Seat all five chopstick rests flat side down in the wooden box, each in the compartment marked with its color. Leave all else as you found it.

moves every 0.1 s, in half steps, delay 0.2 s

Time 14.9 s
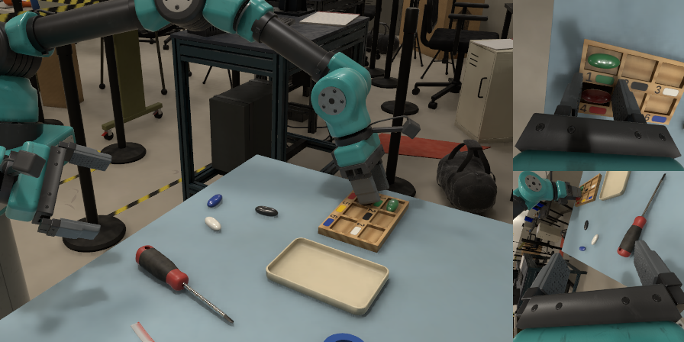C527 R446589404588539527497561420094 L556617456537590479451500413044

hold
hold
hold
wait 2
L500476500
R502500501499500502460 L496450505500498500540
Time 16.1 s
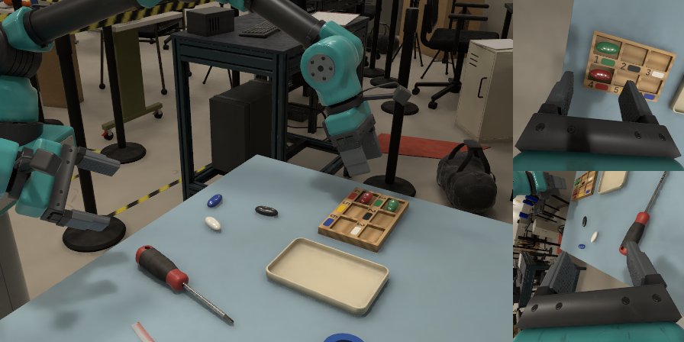C527 R450591408582549529492561421066 L548601464539590480455500411075

R544518539495504535500 L433476573499492502500
R545518537494508534500 L431478577499492502500
R543516537492510532500 L431478577502492501500
R542514534491512531500 L432478575502494501500
R540516533489516530500 L434480574499494502500
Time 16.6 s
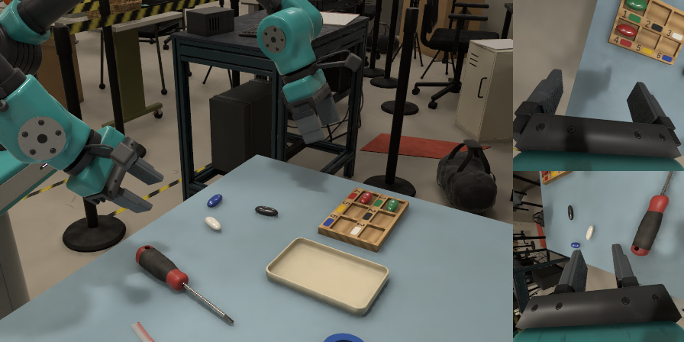C527 R463596418563574523469552420039 L530594484541590483461500408094

R540514533486518527500 L434480576499492502500
R541514531483520523500 L432478575501492503500
R540514529482524521500 L432478575501492503500
R538516528481526518500 L432478575500494500500
R536516527480526515500 L433478577500494500500
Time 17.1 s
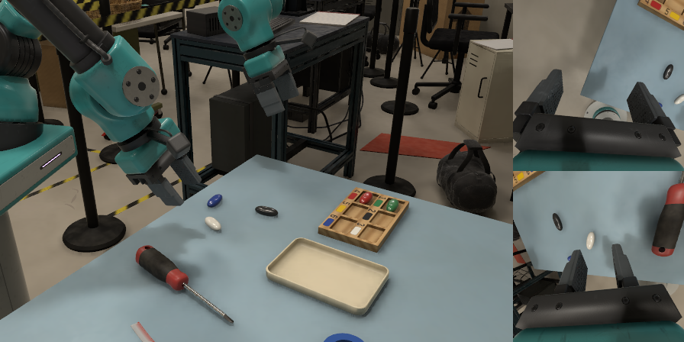C527 R474600427546589503444531423039 L511588505541590486467500406094

R534518526480526515500 L432478575501492503500
R530524520479526513500 L438480566501492503500
R525528518480526511500 L448482558500494500500
R518530513481526509500 L461488544500496500500
R510528507484522506500 L474492528
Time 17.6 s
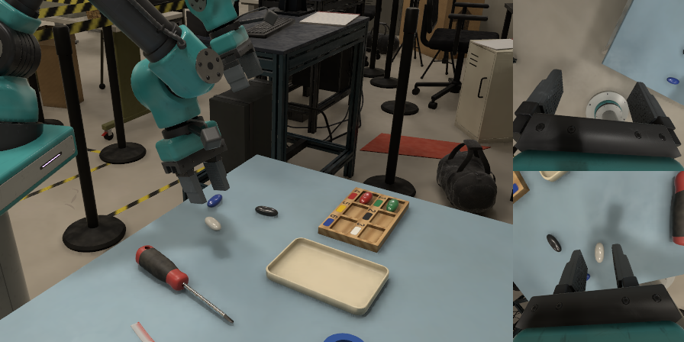C527 R483606433531592477423509436039 L494582524542590488473500404094

R504524502489516506500 L487496514
R502518501494508504500
R500510500497504501500
L502500501
R500500500
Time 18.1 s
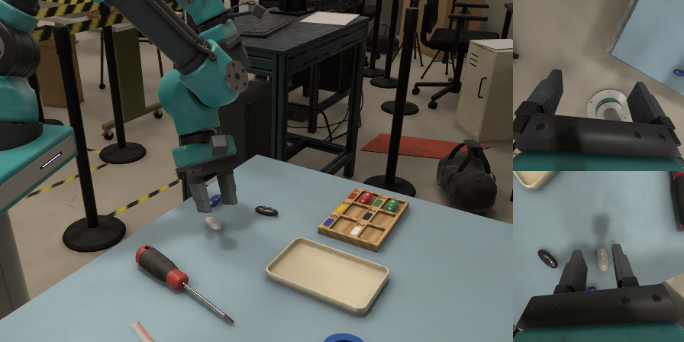C527 R484612434522591465415500447039 L490581528542590489474500403094

hold
R500502500
R500514500
R498526499500498500500
R499530497
R498530499
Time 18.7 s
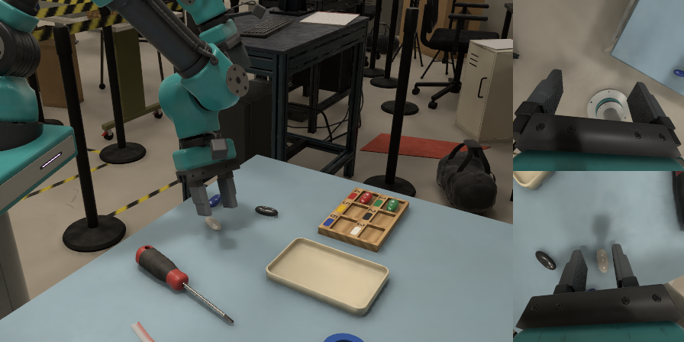C527 R484615434523591465416500446039 L490581528542590489474500403094

R500522500
R500512500
R500506500
hold
hold
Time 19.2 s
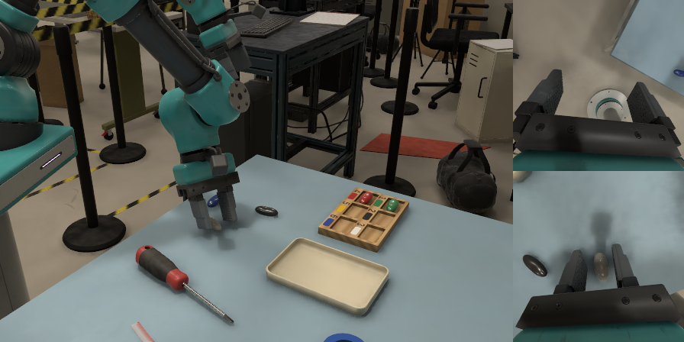C527 R484620433523591465416500446039 L490581528542590489474500403094

R500500500500500500477
hold
hold
hold
hold
hold
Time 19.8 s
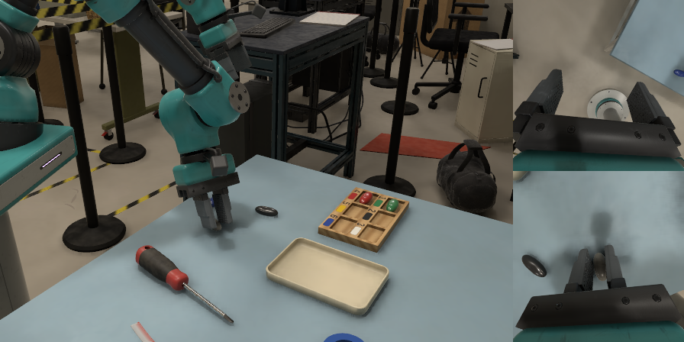C527 R484620434523591465416500446019 L490581528542590489474500403094

R500500500500500500495
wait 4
R502486501501494498500
R502472501501488494500
R504464500504482486500
R510462502505474483500
R515462505506470481500
R520464504506470481500
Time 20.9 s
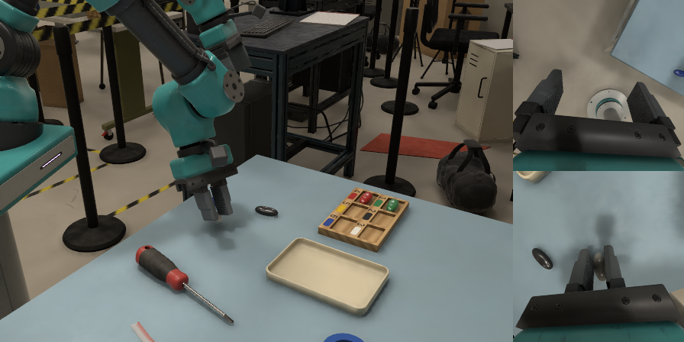C527 R485614434533589470423507437019 L490581528542590489474500403094

R526466501506470481500
R532472501508470482500
R539478502508470482500
R543484502506468481500
R546488501505468483500
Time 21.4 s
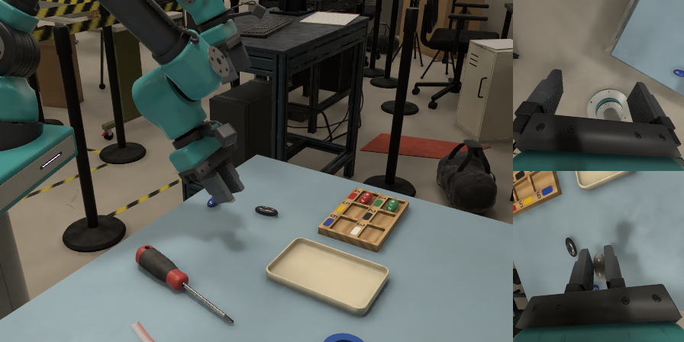C527 R492605434555583488447524419019 L490581528542590489474500403094

R546490501506468485500
R545494502506468487500
R548496501504466486500
R548498501504466486500
R546498501503466488500
